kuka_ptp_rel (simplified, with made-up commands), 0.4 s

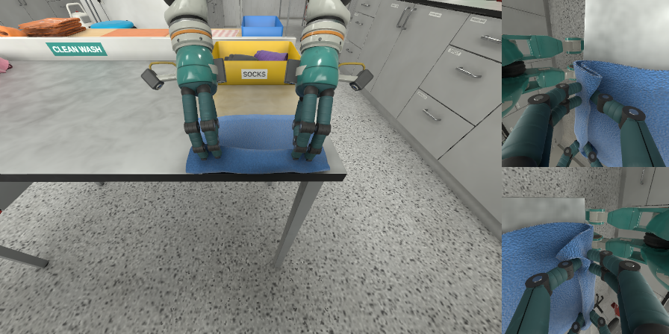R joints 93 33 -106 68 132 -78 -139, 410 -87 834, -53 10 -84, -85 -1 53, 9, tips 0 -14 145, 12 10 147, -12 12 146. L joints 93 31 -105 66 133 -78 -138, 413 68 835, -53 -11 -84, 85 0 -53, 10, tips 0 14 145, 12 -13 147, -12 -13 147. Torso joints 483. Base. Head 0 48. Camera 187 0 1037, 67 0 -74, 0 -100 0

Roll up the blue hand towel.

R: PTP_REL {A1 4.27, A2 4.25, A3 -2.99, A4 11.74, A5 -6.42, A6 12.17, A7 6.20}
R: GRIP(33.3)
R: SET_thumb({thumb_x 0.0, thumb_y -4.4, thumb_z 0.4})
R: SET_index({index_x 0.0, index_y 2.8, index_z -0.2})
R: SET_middle({middle_x 0.0, middle_y 2.0, middle_z 0.0})
L: PTP_REL {A1 4.31, A2 4.28, A3 -3.18, A4 11.76, A5 -5.74, A6 11.99, A7 5.81}
L: GRIP(30.2)
L: SET_thumb({thumb_x 0.0, thumb_y 1.7, thumb_z -0.1})
L: SET_index({index_x 0.0, index_y -2.2, index_z -0.2})
L: SET_middle({middle_x 0.0, middle_y -3.2, middle_z -0.5})
